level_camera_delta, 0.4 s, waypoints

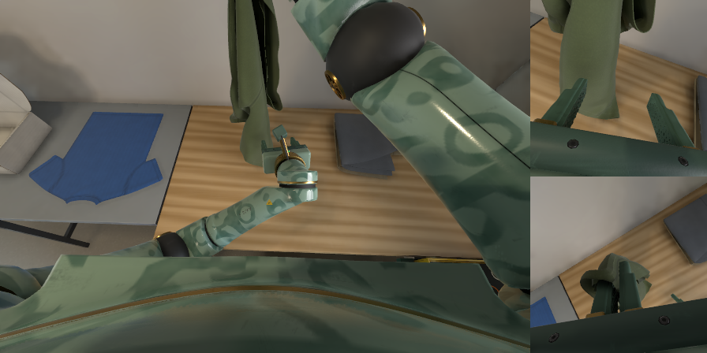R -18 113 478, 24 78 57, 92 0 -38, 4. L 38 452 360, -12 47 87, 99 0 14, 73. Base. Camera 1454, 0 87 49, 100 0 0

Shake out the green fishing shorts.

R501499500500500500502 L514504506500495500497 B500500500
